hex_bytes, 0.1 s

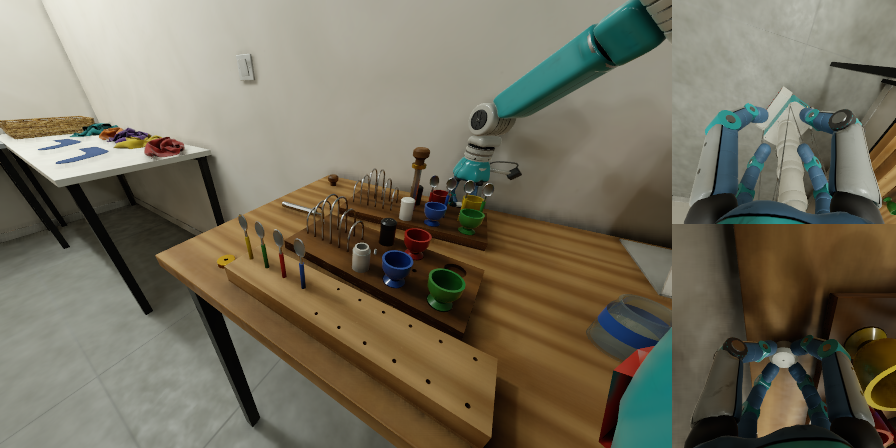R 339 269 577, -4 100 7, -96 -2 -27, 23, tips 0 -19 121, 19 0 121, 0 17 120, -17 0 120. L -425 105 -44, 1 100 2, -46 -1 89, 49, tips 0 31 123, 31 0 123, 0 -31 123, -32 0 123. Base. Head -36 30. Camera 285, 0 50 87, 100 0 0

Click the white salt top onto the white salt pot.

7FF7FE7DD800800800EFA8008008008008008008008008008008008008008008008008008009B3800800800800800800800800800800800800800800800800800
